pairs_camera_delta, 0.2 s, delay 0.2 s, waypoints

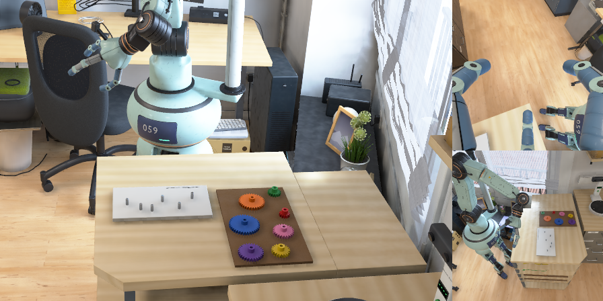R -387 -225 1812, -78 39 49, 47 -15 87, 111, tips 0 -65 146, 54 32 146, -54 32 146. Base. Camera 1042, 6 -87 -50

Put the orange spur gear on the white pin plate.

position x=+67 y=+77 z=-25 rotation rx=-19.8 ry=+13.1 rz=+0.6 grip=-30 thumb thumb_x=+0 thumb_y=+11 thumb_z=+0 index index_x=-16 index_y=-10 index_z=+0 middle middle_x=+16 middle_y=-10 middle_z=+0 | base forward=+0 left=+0 turn_left=+0.0
